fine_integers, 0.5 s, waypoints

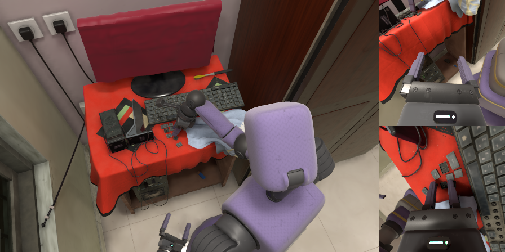R 458 -61 772, 14 40 -91, 67 -71 -21, 22. L 212 142 718, 50 -85 -13, -81 -41 -42, 68. Camera 49 264 1786, 34 -33 -88, -67 -74 2
45757,-6126,77161,-26069,-9765,-3934,2236,21218,14211,71762,15562,-14214,17672,6800

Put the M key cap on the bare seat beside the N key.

45039,-7208,76989,-26076,-9730,-3877,2253,21240,14189,71764,15579,-14223,17647,6800
